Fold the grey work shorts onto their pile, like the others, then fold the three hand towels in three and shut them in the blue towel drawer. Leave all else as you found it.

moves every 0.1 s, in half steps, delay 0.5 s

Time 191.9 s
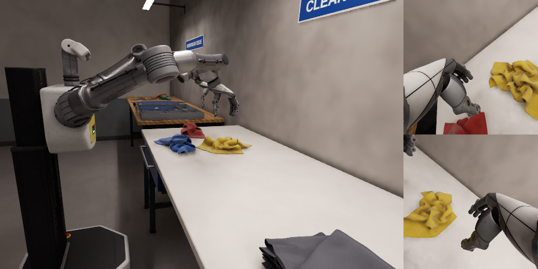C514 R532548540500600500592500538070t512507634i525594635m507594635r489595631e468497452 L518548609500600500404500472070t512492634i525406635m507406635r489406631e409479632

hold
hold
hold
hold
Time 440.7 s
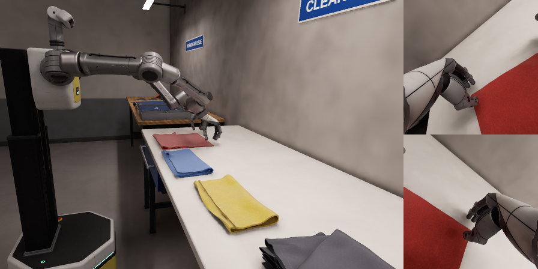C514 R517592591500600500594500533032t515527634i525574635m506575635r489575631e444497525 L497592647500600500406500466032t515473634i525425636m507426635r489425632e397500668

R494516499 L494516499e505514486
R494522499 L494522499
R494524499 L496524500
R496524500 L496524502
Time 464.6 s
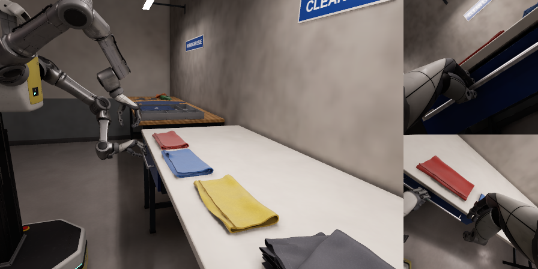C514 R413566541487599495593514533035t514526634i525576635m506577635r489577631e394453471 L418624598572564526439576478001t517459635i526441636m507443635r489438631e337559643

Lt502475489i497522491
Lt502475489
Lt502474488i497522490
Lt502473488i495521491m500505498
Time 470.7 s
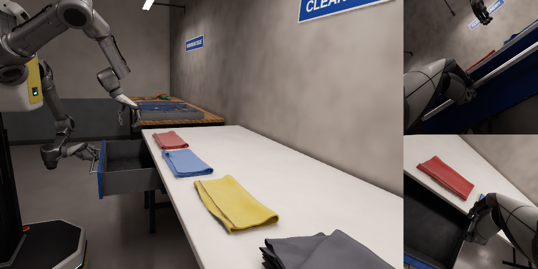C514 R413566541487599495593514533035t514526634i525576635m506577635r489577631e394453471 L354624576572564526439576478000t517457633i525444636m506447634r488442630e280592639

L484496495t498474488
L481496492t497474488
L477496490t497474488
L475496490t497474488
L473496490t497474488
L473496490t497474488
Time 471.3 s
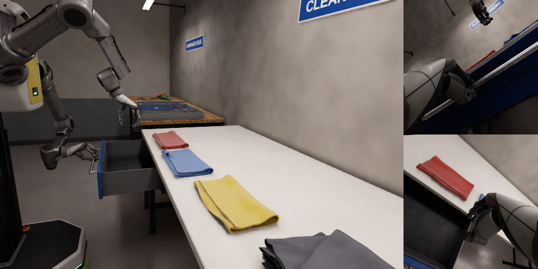C514 R413566541487599495593514533035t514526634i525576635m506577635r489577631e394453471 L354624576572564526440577478000t517457633i525444636m506447635r488441630e280592639

L475496490t497474488
L477496490t497474488e480504494
L483496492t497474488e474504494
L486498495t497474488e476502494
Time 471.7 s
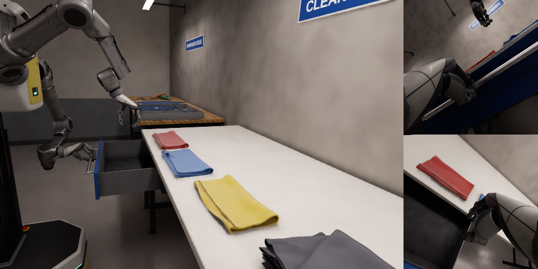C514 R413566541487599495593514533035t514526634i525576635m506577635r489577631e394453471 L350624574572564526439576478000t517457633i525444636m506447635r488441630e277592638

Lt497474488e486500497
Lt496474488
Lt496474488
Lt496474488
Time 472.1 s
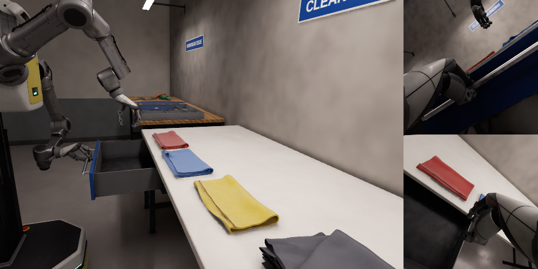C514 R413566541487599495593514533035t514526634i525576635m506577635r489577631e394453471 L346624573572564526439576478000t517457633i525444636m506447635r488441630e274593637

Lt497480492i496516493
Lt499493498i499506498m500501500r500501500
Lt500501500i501500500m500499500r500499500
Li501500500
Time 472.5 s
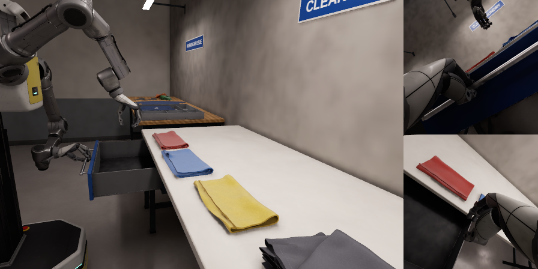C514 R413566541487599495593514533035t514526634i525576635m506577635r489577631e394453471 L345624573572564526440576478000t517457633i525444636m506447635r488441630e271593636

Li499500500m500499500r500499500
Lt500500499m500498500r500499500
Lt500502500i500495501m500497500r500497500
Lt499507500i500493498m500491500r500492500
L498498500t498512500i500487497m500488500r500490500
Lt498513500i499489498m500488500r500490501
Lt498511501i500489500m500487501r500489501
Lt499506501i500495501
Lt500502500r500497500
Lt500499500r500501500
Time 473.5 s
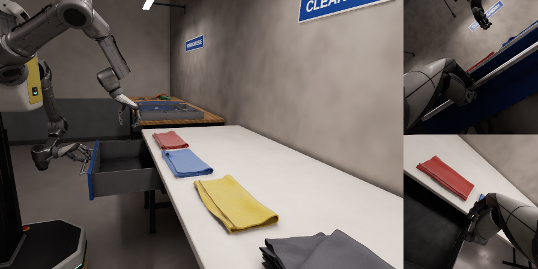C514 R413566541487599495593514533035t514526634i525576635m506577635r489577631e394453471 L345624572572564525439577478006t517462633i525438637m506442635r488436630e271593636

Lt500498500
hold
hold
Lm501498500
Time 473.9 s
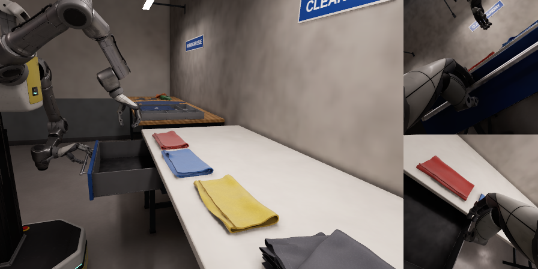C514 R413566541487599495593514533035t514526634i525576635m506577635r489577631e394453471 L345624572572564526439576478035t514476634i525425635m506426635r488423632e271593636

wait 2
Lm500498500
hold
L498498500
L492494497
L484490497m500498500
L472484493
L463476491m500501500
L463466493e468502499
L472458497e460500500
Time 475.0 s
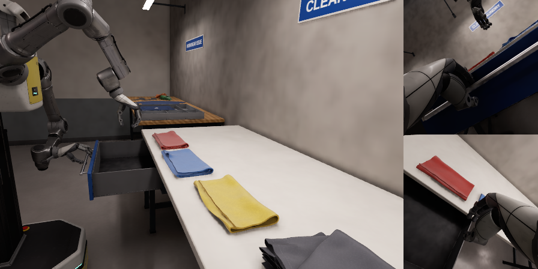C514 R413566541487599495593514533035t514526634i525576635m506577635r489577631e394453471 L345624572572564526440577478034t514474634i525424636m507425635r488424631e271593636

L484452503e469498505
L493448507e489494511
L499444512e501494514
L501440514e505494514
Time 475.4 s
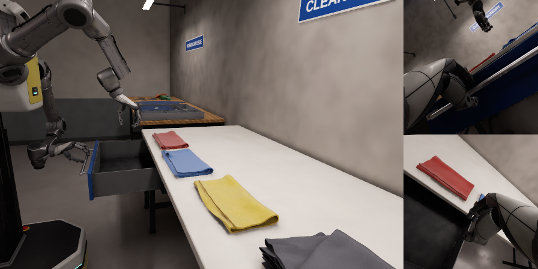C514 R413566541487599495593514533035t514526634i525576635m506577635r489577631e394453471 L340620571572564525439576478035t514474634i525424636m507423635r488424631e267594635

L503442514
L503448512
L503462508
L503476506
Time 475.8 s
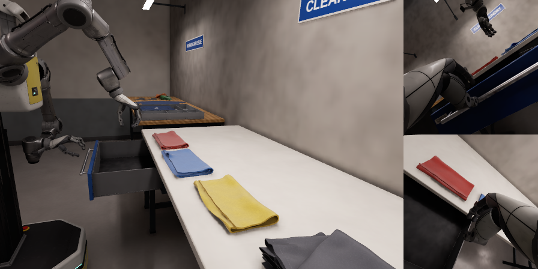C514 R412566541487599495593514533035t514526634i525576635m506577635r489577631e394453471 L336611571572565525439576478034t514474634i525424636m507424635r488424631e261593636

hold
hold
L498498500
hold
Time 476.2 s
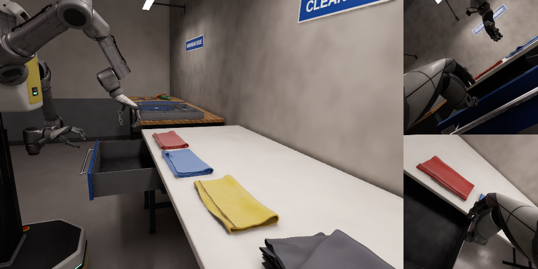C514 R413566541487599495593514533035t514526634i525576635m506577635r489577631e394453471 L337599574572565525439576478034t514474634i525424636m507424635r488424631e262592639

Rt500497500i500502500m500502500r500502500 Lt500502500i500498500m500498500r500498500
R500498502t499494500i500506500m500505500r500506500 L506496505t499505500i500495500m500495500r500495500
R505498507t499493500i500507500m500507500r500507500 L515490511t499507500i500492500m500493500r500492500
R513500513 L532482521t499506500i500494500e526494518
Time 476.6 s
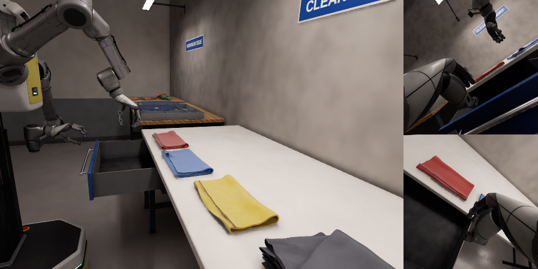C514 R413566541487599495593514533035t514526634i525576635m506577635r489577631e394453471 L337596575572564526439576478034t514474634i525424636m507424635r488424631e262592639

R520502518 L547476530e538490526
R526502522500500498500 L561470538e543486530
R530502525 L566466542e545482532
R532504527 L570464543e549480535
R534504525502500498500 L572466543e551478533
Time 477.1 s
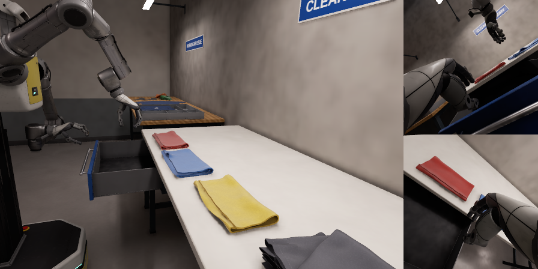C514 R414566542487599495593514533047t514520634i525582635m506583635r489583631e394453472 L340595576572564526439576478046t514480634i525418636m507418635r488417632e263592640

R534504525 L575470541e549476533
R536502525 L577472539e549474531
R536504527500500498500 L577474539500500500500e550474529
R538504527 L577478539500500502500e548474526
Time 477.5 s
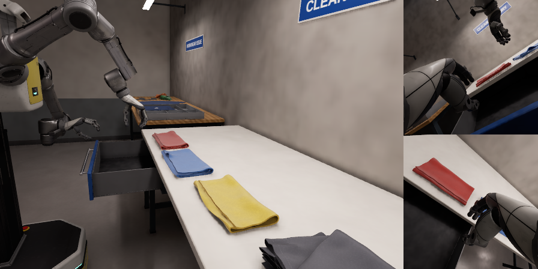C514 R420567547487599495593514533049t513518634i525583635m506584635r489584631e396454476 L353589584572565526439576478050t513482634i525416636m507417635r488416631e271589646

R538504529502500496500 L579480537497500508500e550474523
R540504528 L581478537497500512500e552470521
R542506528502500496500 L583478538495500514500e555468519
R543506530 L585480538495500516500e557466517
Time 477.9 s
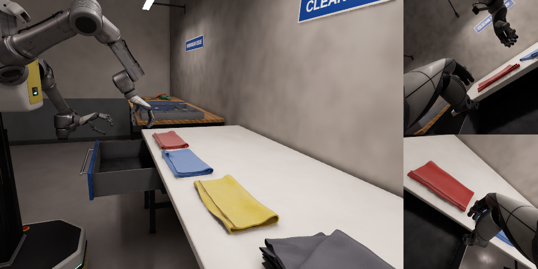C514 R427568552488599495593513533049t513518634i525583635m506584635r489584631e398457480 L369583593572565525439576478050t513482634i525416636m507417635r488416631e282584653

R543506530502500496500 L587480538495500516500e557466515
R543506530503500494500 L587480536495500516500e557464513
R543506530 L585482536495500516500e557462511
R543506530500500496500 L585484536495500516500e557460509
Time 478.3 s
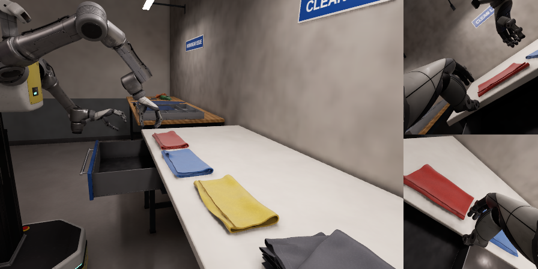C514 R436569559489599496594512533049t513518634i525583635m506584635r489584631e400461486 L386579601567570524434572477050t513482634i525416636m507417635r488416631e292579658

R543508530502500496500 L585486534495500516500e556460505
R544508528503500494500 L585488534495500514500e556460501
R544510526 L583490532495500514500e554460499
R544512526502500496500 L583492532495500516500e557458495
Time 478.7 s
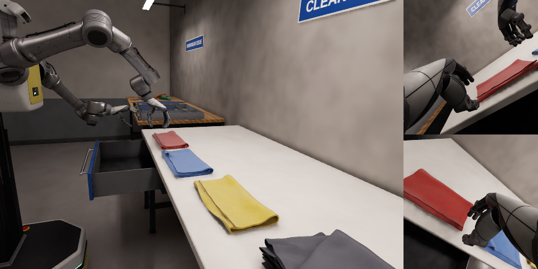C514 R446571565491600497594509534049t513518634i525583635m506584635r489584631e402466491 L404576609559578521426562474050t513482634i525416636m507417635r488415631e304572661

R542514526503500494500 L582498529492500521500e559456489
R540518522 L580504529490500527500e564452486
R540520522503500494500 L580512527489500531500e566450478
R538526522 L578520527489500531500e567452470
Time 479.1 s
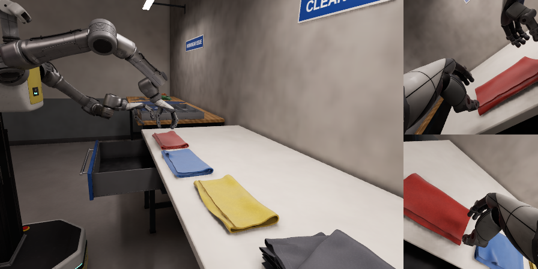C514 R456573572493600497594507534049t513518634i525583635m506584635r489584631e404472497 L422574616550585518420553472050t513482634i525416636m507417635r488416631e315563662

R540528522503500494500 L578530527489500531500e568454460
R538532522 L574536527489500531500e569454450
R535530517503500494500 L566536524490498527500e567454444
R527528512 L556532521492498523500e562458439
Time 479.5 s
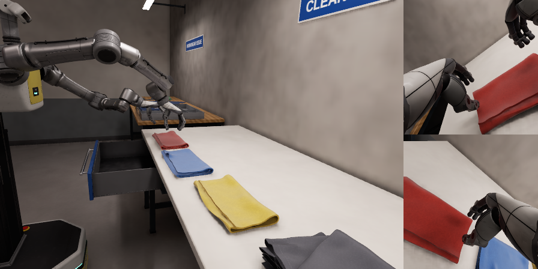C514 R465577577495600498594505534049t513518634i525583635m506584635r489584631e405480503 L439575622534593512412536469050t513482634i525416636m507417635r488415631e327554661

R519518508 L539524516494500518500
R509510507500500496500 L521514510497500510500
R502502502 L508506505
hold
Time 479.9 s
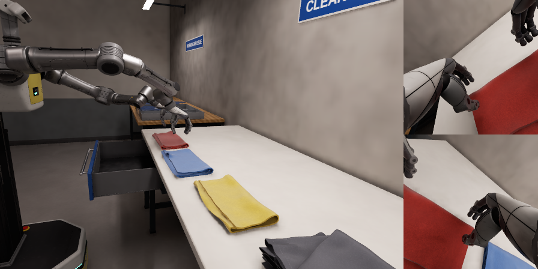C514 R474583582497600499594503534049t513518634i525583635m506584635r489584631e406491509 L455582628511599504406512467050t513482634i525416636m507417635r488415631e341544654

hold
hold
hold
hold
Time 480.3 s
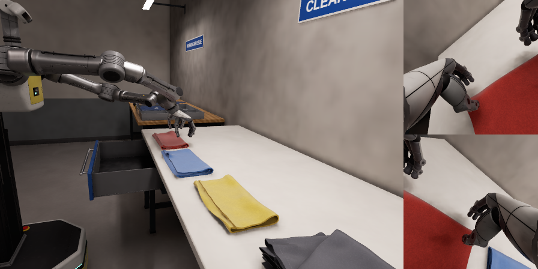C514 R478587584499600499594501534049t513518634i525583635m506584635r489584631e406498513 L462587630500600500406499467050t513482634i525416636m507417635r488415631e351537645

R496498500
L494498497
hold
hold
hold
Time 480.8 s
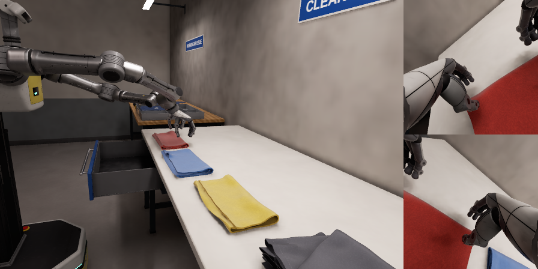C514 R478587584500600500594500534049t513518634i525583635m506584635r489584631e406499513 L462587630500600500406500467050t513482634i525416636m507417635r488415631e351537644

R496502498 L498502500500500502500
R496506498500500502500 L496508500
R496516500500500504500 L494516497498500504500
R496524500499500506500 L494524499498500504500
R496532498497500506500 L494530499497500506500
R494534497497500506500 L494534499499500506500
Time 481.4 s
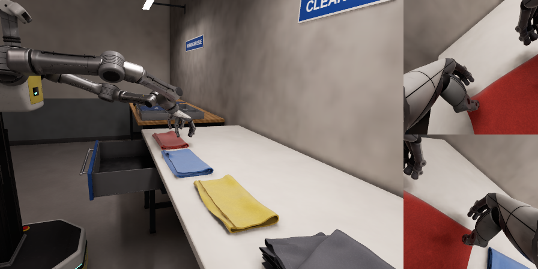C514 R478587584500600500594500534049t513518634i525583635m506584635r489584631e406499513 L462587630500600500406500466050t513482634i525416636m507417635r488415631e351538644

R494534499497500506500 L494532497499500506500
R496526500500502504500 L494528497497500506500
R494518499500500504500 L494518497498500504500
R494510497 L494510497
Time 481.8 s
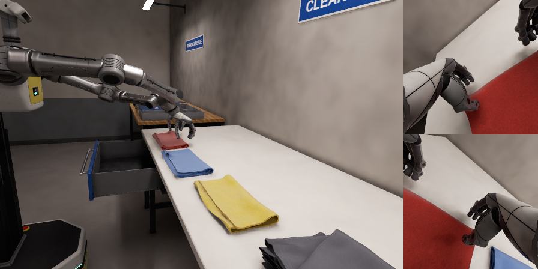C514 R478591584497600499594503534049t513518634i525583635m506584635r489584631e405503514 L462591630498600499406497467050t513482634i525416636m507417635r488415631e351538643

R494506497
L496504500
Rt500498501
hold
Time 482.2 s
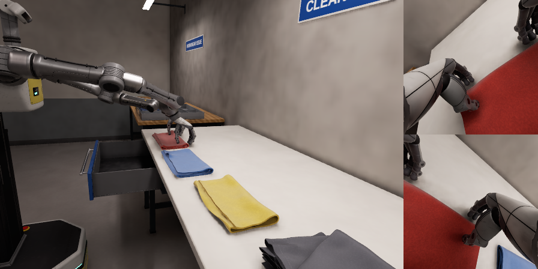C514 R478598584493600497594508533049t513518634i525583635m506584635r489584631e404511517 L461598630493600497406492467050t513482634i525416636m507417635r488415631e352540639

Rt500501500i500499500m500498500r500498500 L496504500500500500500t500498500i500502500m500501500r500502500
R494504497t501504500i500495500m500495500r500495500 L494504499t501494500i500506500m500505500r500505500
R492506497m500495500r500495500 L492506497t501495500r500505500
R492508497t501504500i500495500m500495500r500495500 L492508497i500506500m500505500r500505500
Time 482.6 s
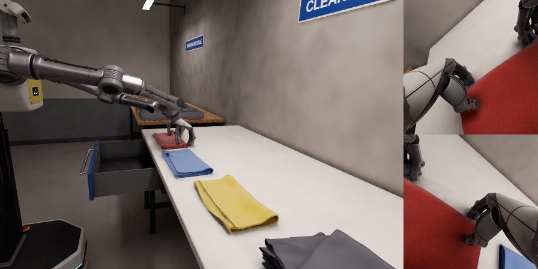C514 R478599584491600497594509534048t513519634i525583635m506584635r489584631e404512518 L461599630492600497406491467048t513481634i525416636m507417635r488415631e352540638

R492510497i500496500m500495500r500495500 L494508497t501496500i500506500m500505500r500505500
R492510497t500503500i500496500m500495500r500495500 L494508497i500506500m500505500r500505500
R492508499t500503500i500496500m500495500r500495500 L492508497i500506499m500505500r500505500
R492508499i500496500m500495500r500495500 L492508497t501497500i500506499m500505500r500505500
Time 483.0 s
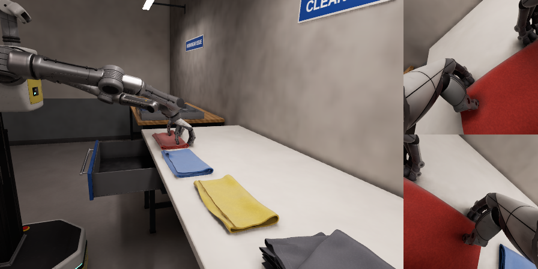C514 R478599584491600497594509534044t514521634i525580635m506581635r489581631e404513518 L460599630491600497406491467043t514479634i525420636m507420635r488419632e353540638

R490510497t500503501i500495500m500495500r500495500 L492508497t500497500i500505500m500505500r500505500
R490508497i500495500m500494500r500495500 L492508497m500505500r500505500
R490510497t500503501i500495500m500494500r500495500 L492508497t500497501i500504500m500505500r500506500
R490510497t501504500i500495500m500494499r500495500 L494508495i500506500m500505500r500506500
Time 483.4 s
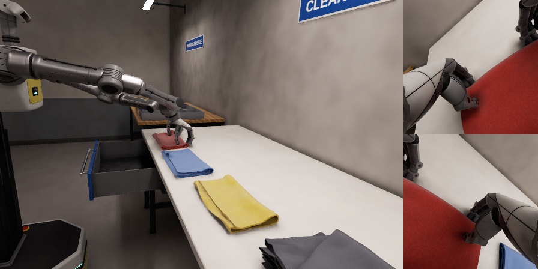C514 R477599583491600497594509534035t514524634i525575635m506575635r489575631e404512517 L459599629491600497406491467033t514476634i525427636m507426635r488425632e352540639

R490510497t501505500i500495500m500493499r500494500 L494508495t500497501m500505500r500506500
R490512497t501505500i500494500m500494499r500494500 L492510497t501496501i499506500m500505500r500506500
Ri500494499m500494499r500494500 L490510499t501495500i499508499m500506499r500506500
R490510499t500500501i500493499m500493499r500494500 L492510499t501494500i499508499m500507499r500506499
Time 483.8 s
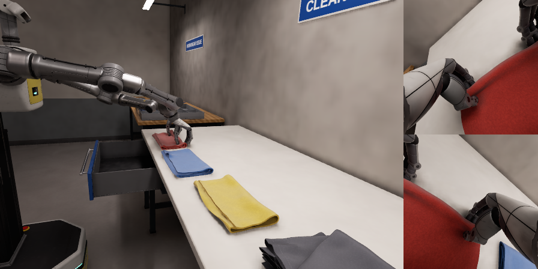C514 R476599583491600497594509534026t515527634i525570635m506569636r489569632e404511516 L458599629491600497406491467024t515472633i525432636m507432635r488431632e351541640

R490512497t500499500i500493499r500494500 L492512499t500498500i500509499m499507499r500507499
R490512497m500492499r500494499 L490512499i499504499m499507499r500506499
R490512497i499494500m500497499r500494499 L490512499t501490498i498507498m499505498r500505500
Ri499494499 L492512499t503477494i497513495m500507496r500504500
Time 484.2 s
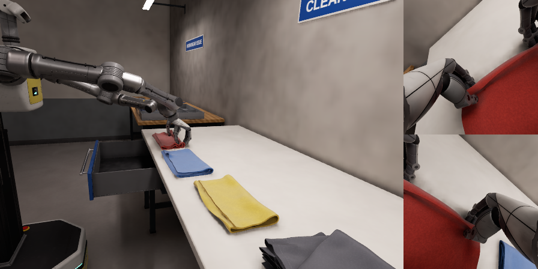C514 R475599583491600497594509534018t515531634i525565636m506565636r489562632e405510515 L458599629492600497406491467017t515470635i525437636m507436636r488439632e351541640

Ri499492499 Lt504467489i496519492m500510495
Rt500505499i499494498m500495498 Lt504465487i496520491m499511495
Rt502517496i497489496m499492497 Lt504468487
Rt503528491i496484493m499489495 Lt504469487i498520491m499510495
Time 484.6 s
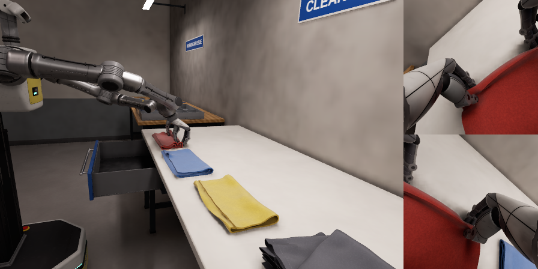C514 R474599583491600497594509534015t515530634i526560636m507561637r489555632e405509515 L457599628492600497406491467014t515470635i525440637m506440637r488445632e350542641

Rt503531489i495482492m499489495 Lt504469487m500510495
Rt503530489m499489495 Lt504469487i498521491
R498510498t503530489 Lt504469487m500511495
Rt503530489i492486494m499488494 Lt504469487
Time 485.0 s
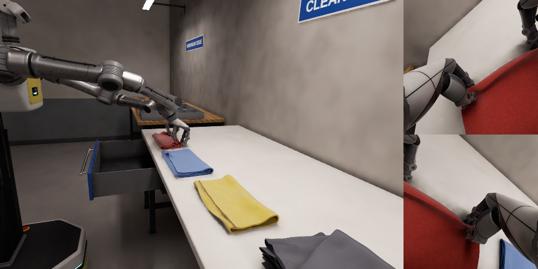C514 R474599583491600498594509534013t515530634i526557636m507560636r489553632e405508514 L456599628492600497406491467007t516465634i522442636m506442636r488447632e350542641

Rt503530489m500488494 Lt504469487i499521491
Rt503530489i493484493 Lt504469487
Rt503530489i495482492m500487494 Lt504469487i498521491
Rt503531488i496481491 Lt504469487
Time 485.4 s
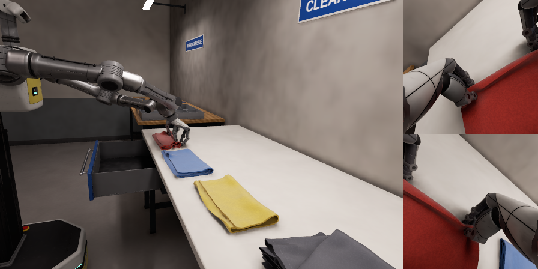C514 R473599583491600497594509534006t516533633i529552635m506558636r489553632e405508514 L456599628492600497406491467006t516464634i523442636m506442636r488446632e350542641

Rt504531488 Lt504468488
R496510496t504532488 Lt504468487i492518492
R496506496t504532488 L494506501t504468487m498512494
R494502495498500498500t504532488m499487494 L494502501t504468487
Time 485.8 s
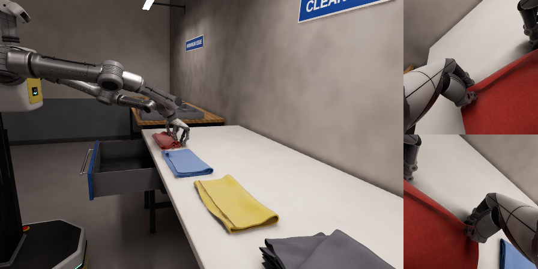C514 R473599583491600498594509534006t516534634i523554636m507557636r489552631e405508514 L456599628492600497406491467005t516464634i525443636m508442636r488446633e350542641

R490492495498500496500t504532488 L492492501502500498500t504467486
R487480493500500496500t504532488 L488480499502500496500t504467486m499513494
R483470492503500494500t504532488 L486470499503500494500t504467486
R481462490t504532488m498486493 L484464499501500494500t504467486e494492522
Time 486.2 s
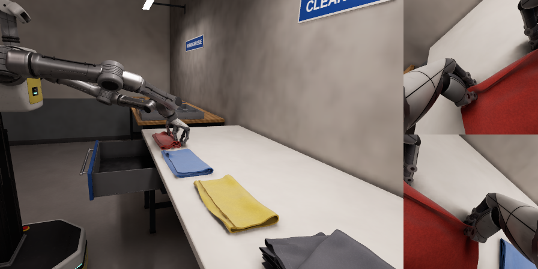C514 R473599583491600498594509534005t516534634i526553635m507557637r489553632e405508514 L456599628492600497406491467005t516464634i530445636m508442636r488446633e350542641

R481460492500500496500t504532488 L484462497501500494500t504467487
R481462492500500496500t504532487 L482462496t504467487
R480464494500500496500t504532487m496485493 L482464494502500496500t504466487
R481464492500500496500t504532487 L480464494502500496500t504466487
